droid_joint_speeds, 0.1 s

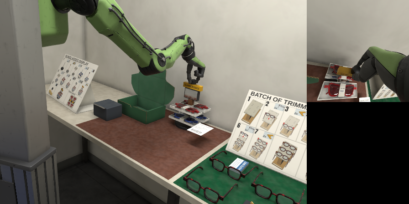R joints 38 26 66 -75 36, 638 -450 253, 1 0 -100, 68 -73 1, 15, tips 16 25 125, 15 66 126, 6 45 69, -10 42 62. Torso joints 873. Base. Camera -637 -585 578, 91 24 -34, 28 -96 7

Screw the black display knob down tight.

[0.00, 0.00, 0.00, 0.00, 0.00, 0.78, -0.014, -0.005, 0.000, 0.000, 0.000, 0.000, 0.000, 0.000, 0.000, 0.000, 0.000, 0.000, 0.000, 0.000, 0.000, 0.00]
